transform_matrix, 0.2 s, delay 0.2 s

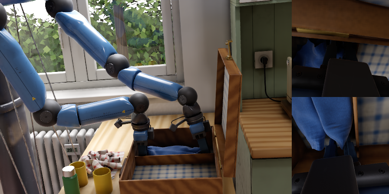R 459 27 39, -7 15 -99, 20 -97 -16, 18. L 692 75 40, 28 -7 -96, 18 -98 12, 18. Base. Camera 938 -1202 659, -33 90 -28, 95 31 -10
right matrix: 0.977 0.199 -0.070 0.459 0.208 -0.966 0.154 0.027 -0.037 -0.165 -0.986 0.039; gripper: 0.018
left matrix: 0.945 0.177 0.275 0.692 0.202 -0.977 -0.065 0.075 0.258 0.117 -0.959 0.040; gripper: 0.018
base: 0.000 0.000 0.000

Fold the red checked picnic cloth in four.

right matrix: 0.978 0.202 -0.056 0.458 0.209 -0.965 0.158 0.025 -0.022 -0.166 -0.986 0.080
left matrix: 0.945 0.176 0.275 0.691 0.201 -0.977 -0.065 0.077 0.257 0.117 -0.959 0.083
